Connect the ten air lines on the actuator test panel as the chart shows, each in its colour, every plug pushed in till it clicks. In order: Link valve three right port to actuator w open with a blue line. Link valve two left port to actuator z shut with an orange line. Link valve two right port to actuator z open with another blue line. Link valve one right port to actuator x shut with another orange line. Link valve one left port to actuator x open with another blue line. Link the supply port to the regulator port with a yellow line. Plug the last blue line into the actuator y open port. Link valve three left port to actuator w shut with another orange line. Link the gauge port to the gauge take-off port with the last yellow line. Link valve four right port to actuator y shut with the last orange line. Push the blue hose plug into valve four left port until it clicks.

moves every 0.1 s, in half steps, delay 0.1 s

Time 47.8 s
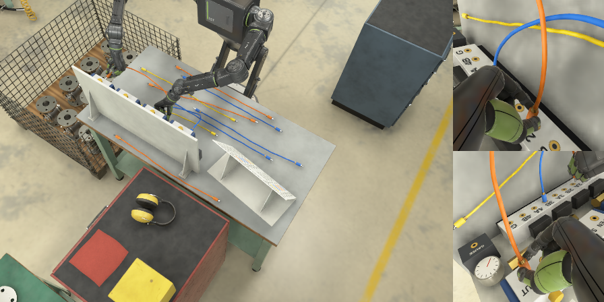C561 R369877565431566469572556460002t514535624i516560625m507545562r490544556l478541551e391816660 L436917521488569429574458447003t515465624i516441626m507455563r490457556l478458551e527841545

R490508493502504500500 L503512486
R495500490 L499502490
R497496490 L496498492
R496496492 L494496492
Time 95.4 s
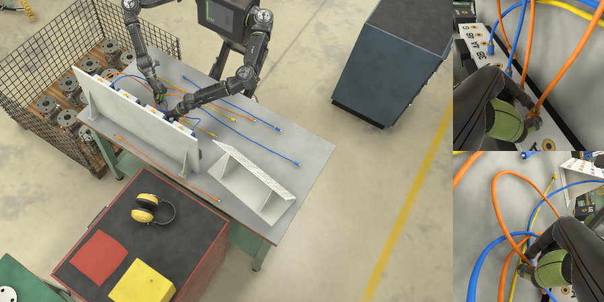C561 R423925559478587455589500455000t515540625i516556626m506543574r490540566l479539560e392845652 L442919508479572434581475447002t518466625i517443626m506455563r490457556l478458551e538847542

Ri501494498
Rt500505499i501496499
Rt500509497i501491497m500500499l500500499
Rt501514495i502487495m500500497r500500497l500500497 Lt506477491
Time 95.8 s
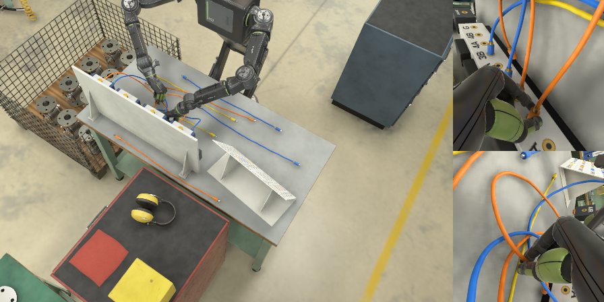C561 R423925559478587456589500455000t515541626i517553626m506543574r490540566l479539560e392845652 L442919508479572434581475447002t518466625i517443626m506455563r490457556l478458551e538847542

Rt501516494i502485494l501500497
Rm500500497r500500497
Rt501515495m500500497r500500497l501501498
Rm500500497l501500498
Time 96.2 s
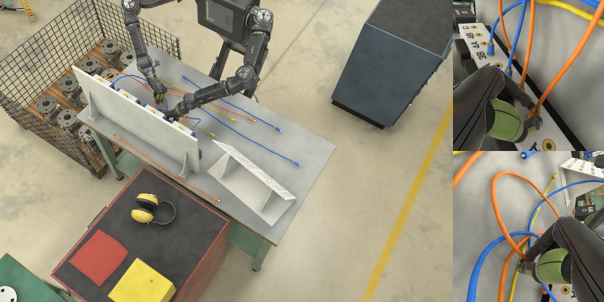C561 R423925559478587456589500455000t515542625i516552626m506543571r490540563l479539557e392845652 L442919508479572434581475447002t518466625i517443626m506455563r490457556l478458551e538847542

R504494502m500500497r500500497l500500498
R506486504m500500497r500500497l500500498
R510472507m500500497l500500498
R514456509m500500497r500501497l500501498e496460498
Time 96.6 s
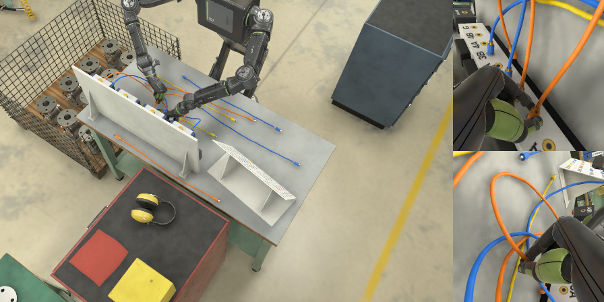C561 R424924560478587455589499455000t515543625i516552626m506543567r490540559l479540554e392845652 L442919508479572434581475447002t518466625i517443626m506455563r490457556l478458551e538847542

R516446509m500500497l500501498e496448498
R517440511500502502500m500501498e496450506
R517446515500506502500r500501499l500501499e498460508
R519456519498512504500m500501499e497470512
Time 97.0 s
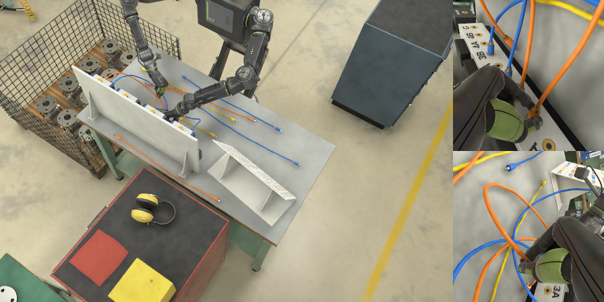C561 R426913562477586455589500454000t515543625i516552626m506544563r490541557l478541552e390835653 L442919508479572434581475447002t518466625i517443626m506455563r490457556l478458551e538848542

R521468523498516504500r499501499e495492520
R523476525496522504500r499501499e490528530
R519482527494528506500
R516482529492532508500r500501499
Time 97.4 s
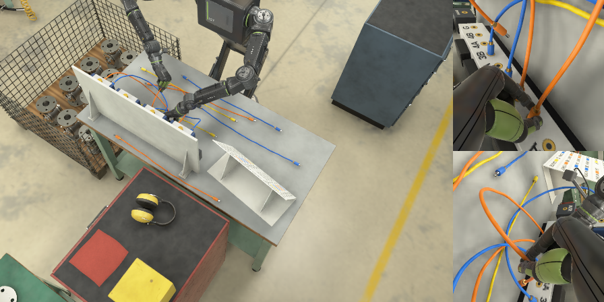C561 R430907567468585457582501442000t515543625i516552626m506545563r490542556l478541551e389833659 L442920508479572434581475447002t518466625i517443626m506455563r490457556l478458551e538848542

R518478529491536510500
R520480529491536510500r500501500
R520480531491536510500
R520480531491536510500
